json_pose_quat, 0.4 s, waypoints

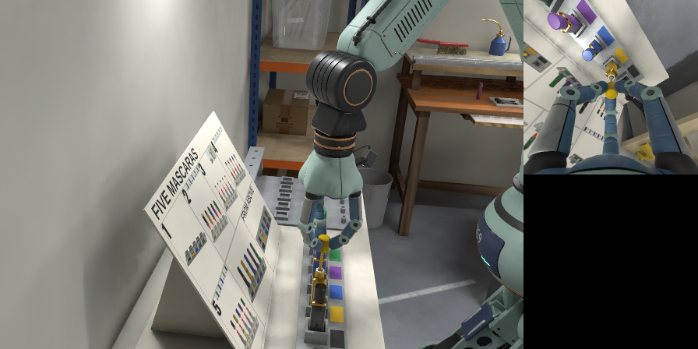R 408 276 145, 0 -1 -100, -33 94 -1, 13, tips 0 -13 146, 13 8 146, -13 8 146. Base. Camera 430 977 559, 10 -91 -41, -99 -13 4
{"arm": {"position": [0.408, 0.276, 0.145], "rotation": [0.000, 0.169, -0.986, 0.004], "gripper": 0.013, "thumb": [0.000, -0.013, 0.146], "index": [0.013, 0.008, 0.146], "middle": [-0.013, 0.008, 0.146]}, "base": [0.000, 0.000, 0.000]}

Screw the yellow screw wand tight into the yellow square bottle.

{"arm": {"position": [0.410, 0.278, 0.124], "rotation": [-0.001, 0.592, -0.806, 0.003], "gripper": 0.000, "thumb": [0.000, 0.000, 0.140], "index": [-0.003, -0.001, 0.136], "middle": [0.004, -0.002, 0.136]}}
